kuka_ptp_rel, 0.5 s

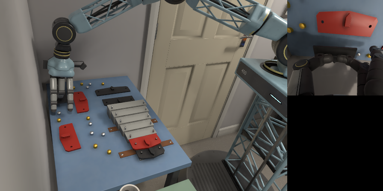R joints 28 70 42 63 -44 52 -95, 955 -117 40, 16 5 -99, -32 95 0, 8, tips 0 -18 157, 30 109 169, 0 13 159, -30 106 171. Torso joints 524. Camera 743 665 555, -17 -83 -54, -99 13 11

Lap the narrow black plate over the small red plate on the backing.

PTP_REL {A1 6.03, A2 -8.08, A3 6.60, A4 17.26, A5 -2.05, A6 -1.58, A7 -12.37}
GRIP(0.0)
SET_index({index_x 0.0, index_y -8.5, index_z 4.5})
SET_ring({ring_x 0.0, ring_y -4.1, ring_z 2.4})
